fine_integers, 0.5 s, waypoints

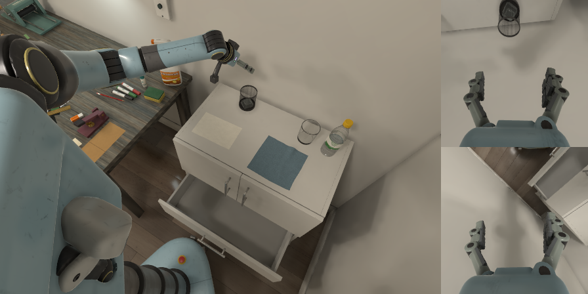R 516 -241 1099, 0 0 -100, 0 100 0, 104. L 499 654 1095, 52 41 -75, -60 80 3, 104. Camera 251 -71 1746, 12 50 -86, 97 -23 0
51590,-24095,109918,1,31415,-20,10400,49874,65353,109518,-7626,23258,3225,10398

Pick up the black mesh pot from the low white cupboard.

51535,-24089,109960,0,31413,-5,10400,51559,63957,109557,-7970,22416,3449,10400
